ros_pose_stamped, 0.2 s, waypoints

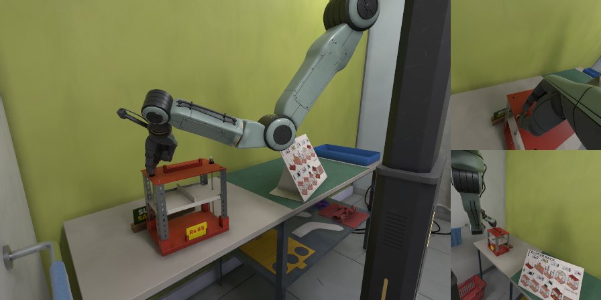R 511 449 295, 31 20 -93, 58 -81 2, 5, tips 19 40 148, 22 75 150, 8 53 83, -14 49 74. Base. Camera -204 792 528, 70 -67 -24, -70 -72 -2
pose: {position: {x: 0.5110, y: 0.4492, z: 0.2945}, orientation: {x: -0.935, y: -0.301, z: -0.183, w: 0.048}}
gripper: {position: 0.0049}
thumb: {thumb_x: 0.0188, thumb_y: 0.0398, thumb_z: 0.1482}
index: {index_x: 0.0215, index_y: 0.0750, index_z: 0.1500}
middle: {middle_x: 0.0081, middle_y: 0.0527, middle_z: 0.0834}
ring: {ring_x: -0.0135, ring_y: 0.0489, ring_z: 0.0740}
base: {forward: 0.0000, left: 0.0000, turn_left: 0.000}

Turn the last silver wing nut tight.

pose: {position: {x: 0.5115, y: 0.4492, z: 0.3087}, orientation: {x: -0.933, y: -0.307, z: -0.183, w: 0.049}}
gripper: {position: 0.0076}
thumb: {thumb_x: 0.0188, thumb_y: 0.0374, thumb_z: 0.1482}
index: {index_x: 0.0205, index_y: 0.0768, index_z: 0.1500}
middle: {middle_x: 0.0081, middle_y: 0.0527, middle_z: 0.0845}
ring: {ring_x: -0.0135, ring_y: 0.0489, ring_z: 0.0751}
base: {forward: 0.0001, left: 0.0000, turn_left: -0.001}
